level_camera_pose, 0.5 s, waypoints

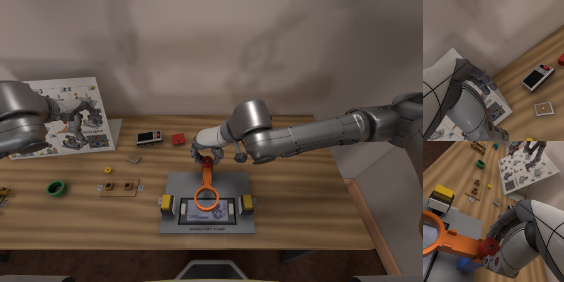R -13 523 331, 0 100 0, -96 0 28, 27, tips 15 28 134, 26 71 134, 9 71 136, -11 46 60. L -390 466 410, 0 100 0, -1 0 -100, 73, tips 11 -7 134, 25 -96 136, 7 -95 135, -11 -43 71. Base. Head 0 52. Camera 678, 0 79 62, 100 0 0
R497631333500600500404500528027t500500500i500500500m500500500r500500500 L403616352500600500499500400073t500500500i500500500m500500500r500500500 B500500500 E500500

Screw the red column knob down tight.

R497631332500600500413500549011t502541483i498487496m496475488r500499500 L403616352500600499497499400073 B500499500
